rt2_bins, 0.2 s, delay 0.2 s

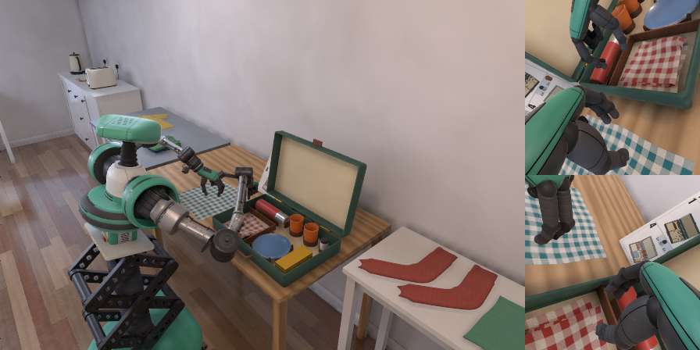R 509 -174 119, -2 2 -100, 74 67 0, 43, tips 15 18 125, 24 76 126, 6 76 125, -10 40 66, -22 39 60. L 427 -23 118, 2 0 -100, -73 68 -2, 44, tips 15 -17 124, 24 -76 125, 6 -76 125, -10 -40 66, -21 -39 60. Base. Camera -298 -1292 973, 56 69 -47, 77 -63 -1

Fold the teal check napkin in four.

0 129 148 123 128 129 106 140 128 128 128 128 128 128 128 128 128 128 128 128 128 128 128 137 163 123 127 129 150 138 128 128 128 128 128 128 128 128 128 128 128 128 128 128 128 128 128 128
